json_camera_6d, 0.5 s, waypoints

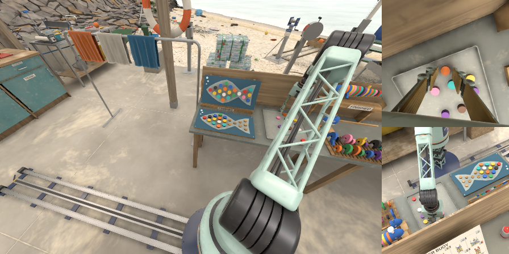R 806 -127 1117, -1 68 73, 72 51 -47, 46. Base. Camera 772, 0 -68 -73
{"arm": {"position": [0.806, -0.127, 1.117], "rotation": [0.690, -0.525, 0.498, 0.724, 0.507, -0.468], "gripper": 0.046}, "base": [0.000, 0.000, 0.000]}

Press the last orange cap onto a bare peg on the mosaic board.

{"arm": {"position": [0.806, -0.123, 1.122], "rotation": [0.689, -0.533, 0.490, 0.725, 0.507, -0.467], "gripper": 0.000}, "base": [0.000, 0.000, 0.000]}
